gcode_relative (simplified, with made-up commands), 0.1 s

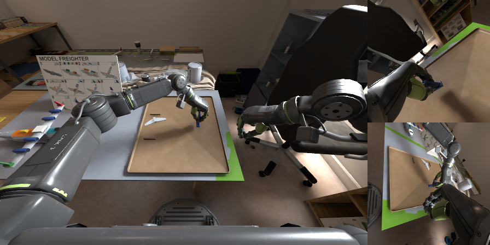R 345 -215 178, -1 0 -100, 64 77 -1, 0, tips 16 45 123, 24 54 125, 5 49 124, -10 41 61, -22 40 55. L 518 -78 71, 0 0 -100, 2 100 0, 2, tips 15 -38 123, 23 -55 125, 6 -55 124, -10 -40 60, -21 -39 54. Base. Head 0 49. Camera 100 -2 531, 65 0 -76, 0 -100 0

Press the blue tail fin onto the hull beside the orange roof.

T1 G91 G1 X0.0 Y0.0 Z0.0 A0.0 B0.0 C0.0 S0.4
T2 G91 G1 X0.5 Y0.3 Z16.6 A0.0 B0.0 C0.0 S0.0
T2 M100 (ring) 0.1 -0.9 -1.7
T2 M100 (little) -0.3 -0.8 -1.3
